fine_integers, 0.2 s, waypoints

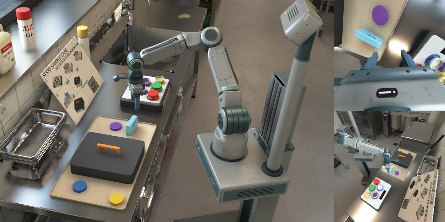R 420 -347 119, 1 -1 -100, 10 -100 1, 67. Base. Camera 653 1225 1217, -20 -79 -58, -98 21 4
42046,-34676,11892,31299,1557,102,6699,0,0,0

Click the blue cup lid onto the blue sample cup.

46022,-28897,11881,31319,1563,120,6699,2,-2,-2
